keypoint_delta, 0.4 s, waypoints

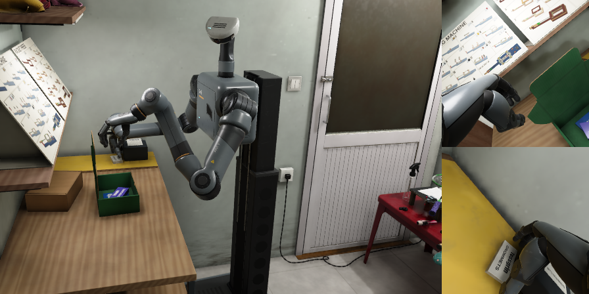R -506 751 1955, 10 99 6, -43 -1 90, 96, tips 17 -36 107, 28 91 125, 6 87 125, -16 84 121. L -370 494 1382, -25 97 -3, 95 25 20, 28, tips 17 -24 124, 26 -69 125, 6 -69 125, -15 -69 121. Base. Camera 807, 1 34 94, 100 -4 0

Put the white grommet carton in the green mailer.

R501499496499500500502500501t500503503i502513499m500518500r498520500 L500500500496499499504501501t500499500i500500500m500501499r500500500 B500500500
